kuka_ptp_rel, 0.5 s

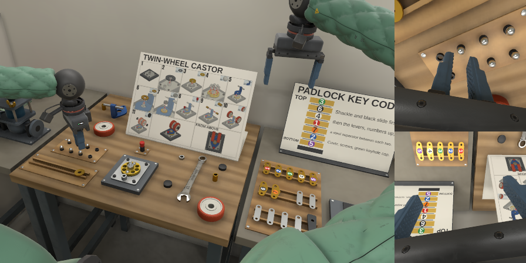R joints 120 63 -106 99 -76 98 -145, 749 -457 322, 0 0 -100, 0 100 0, 110. L joints 92 43 -100 108 89 -81 15, 743 154 49, 0 0 -100, 77 64 -1, 20. Torso joints 627. Base. Camera -45 -251 665, 83 3 -56, 8 -100 6

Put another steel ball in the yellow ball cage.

L: PTP_REL {A1 -0.14, A2 0.06, A3 0.02, A4 -0.07, A5 0.06, A6 -0.03, A7 -0.32}
